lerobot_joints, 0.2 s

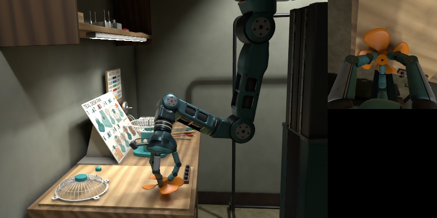R joints -5 2 116 36 -97 127, 399 94 71, 0 0 -100, -35 -94 0, 27, tips 0 -22 152, 18 11 152, -20 11 152. Torso joints 772. Base. Camera 383 1102 495, 1 -98 -19, -100 0 -3
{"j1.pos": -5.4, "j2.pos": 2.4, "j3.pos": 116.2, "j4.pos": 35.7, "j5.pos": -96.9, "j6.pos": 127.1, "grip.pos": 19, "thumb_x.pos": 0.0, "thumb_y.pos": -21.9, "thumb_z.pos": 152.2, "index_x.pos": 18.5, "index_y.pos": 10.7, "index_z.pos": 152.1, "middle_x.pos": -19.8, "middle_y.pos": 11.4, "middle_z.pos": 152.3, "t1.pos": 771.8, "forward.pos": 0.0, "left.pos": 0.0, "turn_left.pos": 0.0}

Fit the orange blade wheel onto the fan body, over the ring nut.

{"j1.pos": 0.2, "j2.pos": 6.8, "j3.pos": 118.5, "j4.pos": 35.1, "j5.pos": -101.0, "j6.pos": 133.1, "grip.pos": 9, "thumb_x.pos": 0.0, "thumb_y.pos": -11.9, "thumb_z.pos": 148.2, "index_x.pos": 6.5, "index_y.pos": 3.7, "index_z.pos": 146.1, "middle_x.pos": -6.8, "middle_y.pos": 3.5, "middle_z.pos": 146.3, "t1.pos": 771.8, "forward.pos": 0.0, "left.pos": 0.0, "turn_left.pos": 0.0}
